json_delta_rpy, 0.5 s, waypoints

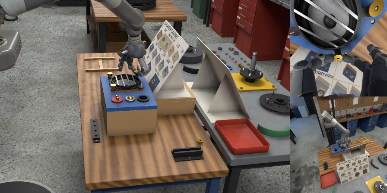R 684 180 972, 10 9 -99, -50 86 3, 21, tips 0 -24 158, 30 94 176, 0 20 160, -30 95 176. Base. Camera 431 -1405 1694, 17 87 -47, 99 -16 5

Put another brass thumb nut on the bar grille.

{"arm": {"position": {"x": -0.4, "y": -0.1, "z": 20.4}, "grip": 0.20, "thumb": {"thumb_x": 0.0, "thumb_y": -4.5, "thumb_z": 0.1}, "index": {"index_x": 0.0, "index_y": 14.1, "index_z": -7.5}, "middle": {"middle_x": 0.0, "middle_y": 4.6, "middle_z": -0.4}, "ring": {"ring_x": 0.0, "ring_y": 15.6, "ring_z": -8.5}}}
